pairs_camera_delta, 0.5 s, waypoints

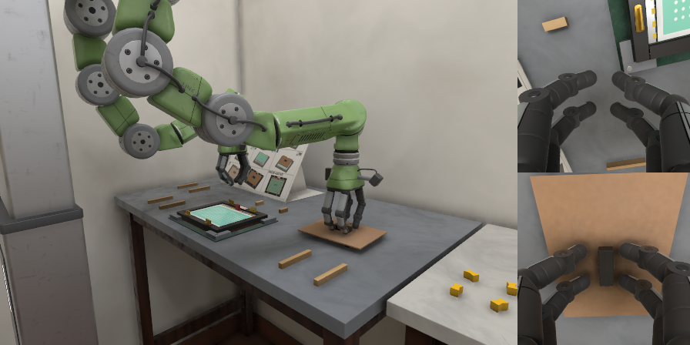R 208 126 818, 2 98 19, -71 15 -69, 30, tips 18 -23 146, 18 23 147, -18 23 147, -18 -23 146. L -83 26 1114, 2 98 19, -90 11 -42, 14, tips 18 15 147, 18 -15 147, -18 -15 147, -18 15 146. Base. Camera 1167, -2 -98 -19

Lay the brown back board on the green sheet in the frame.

R: position x=+0 y=+0 z=+0 rotation rx=+0.0 ry=+0.0 rz=-0.1 grip=-21 thumb thumb_x=+0 thumb_y=+8 thumb_z=-1 index index_x=+0 index_y=-11 index_z=-2 middle middle_x=+0 middle_y=-11 middle_z=-2 ring ring_x=+0 ring_y=+10 ring_z=-2 | L: position x=+0 y=+0 z=+0 grip=+1 thumb thumb_x=+0 thumb_y=+0 thumb_z=+0 index index_x=+0 index_y=+1 index_z=+0 middle middle_x=+0 middle_y=+0 middle_z=-1 ring ring_x=+0 ring_y=+0 ring_z=+0 | base forward=+0 left=+0 turn_left=+0.0
